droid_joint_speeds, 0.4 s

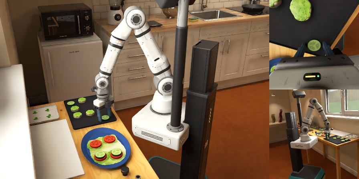R joints -40 19 138 0 23 51, 321 220 17, -1 -1 -100, -18 -98 1, 60. Torso joints 392. Base. Camera -535 1289 870, 47 -76 -45, -85 -52 -1

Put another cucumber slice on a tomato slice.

[0.00, 0.00, 0.00, 0.00, 0.00, 0.00, 0.62, 0.000, 0.000, 0.000, 0.000]
